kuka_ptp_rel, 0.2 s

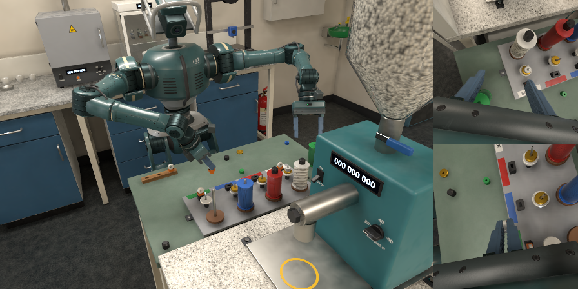R joints 98 34 -109 95 -65 50 -40, 479 -43 107, -1 50 -87, 100 1 0, 7. L joints 103 65 -104 97 -86 57 2, 554 315 170, 44 -24 -87, -49 -87 0, 74. Torso joints 410. Base. Camera 1327 -368 709, -80 33 -50, 41 91 -5

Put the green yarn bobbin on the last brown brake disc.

R: PTP_REL {A1 -2.50, A2 -6.46, A3 1.39, A4 -8.25, A5 1.00, A6 0.75, A7 -1.61}
R: GRIP(0.1)
L: PTP_REL {A1 -1.95, A2 5.68, A3 0.25, A4 0.23, A5 1.21, A6 -0.85, A7 -6.23}
